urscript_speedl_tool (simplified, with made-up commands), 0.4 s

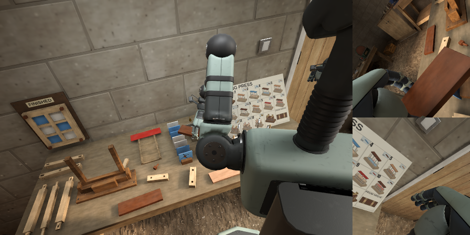R 594 453 745, 0 100 0, 23 0 97, 81, tips 13 -10 103, 18 89 104, 3 90 105, -11 90 102. L 39 591 634, 0 100 0, 44 0 90, 50, tips 13 -8 105, 20 -71 105, 5 -71 105, -8 -36 47. Base. Camera 779, -7 61 79, 99 12 0

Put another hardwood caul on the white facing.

right: speedl(in_tool([-0.002, -0.001, 0.000, 0.00, 0.00, 0.00]), a=5)
right: rq_move(0)
right: set_thumb([0.000, 0.000, 0.000])
right: set_index([0.000, 0.000, 0.000])
right: set_middle([0.000, 0.000, 0.000])
right: set_ring([0.000, 0.000, 0.000])
left: speedl(in_tool([-0.057, 0.090, -0.020, 0.00, 0.00, 1.80]), a=5)
left: rq_move(144)
left: set_thumb([0.000, 0.000, 0.000])
left: set_index([0.000, 0.000, 0.000])
left: set_middle([0.000, 0.000, 0.000])
left: set_ring([0.000, 0.000, 0.000])
set_base([0.000, 0.000, 0.000])
